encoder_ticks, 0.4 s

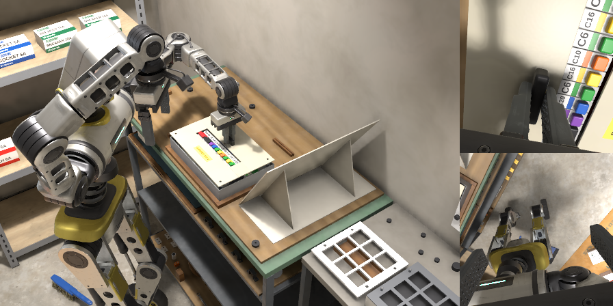R joints 168 28 -122 81 -27 114 -133, 298 -167 533, 0 0 -100, 0 -100 0, 110. L joints 89 75 -94 122 87 -86 1, 359 310 110, 0 0 -100, -72 -69 0, 13. Torso joints 470. Base. Camera 664 -1083 1281, -16 74 -66, 98 19 -3
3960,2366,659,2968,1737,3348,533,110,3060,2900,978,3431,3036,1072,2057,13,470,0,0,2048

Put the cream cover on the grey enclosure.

3961,2368,659,2970,1737,3348,534,110,3047,2898,973,3427,3028,1083,2056,0,470,0,0,2048
